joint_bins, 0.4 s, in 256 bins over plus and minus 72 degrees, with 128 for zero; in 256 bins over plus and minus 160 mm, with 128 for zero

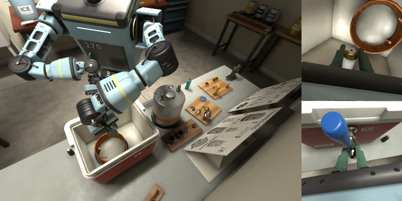R joints 88 10 -98 122 20 -89 62, 388 79 917, 64 32 -70, 67 -68 29, 20. L joints 122 24 -121 82 114 -81 -83, 495 181 926, -28 13 -95, 68 -67 -29, 32. Torso joints 457. Base. Camera 807 392 1542, -64 -8 -76, -19 98 6

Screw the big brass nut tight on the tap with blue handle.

117 155 147 124 165 190 126 0 128 170 130 175 90 190 136 46 128 128 128 128
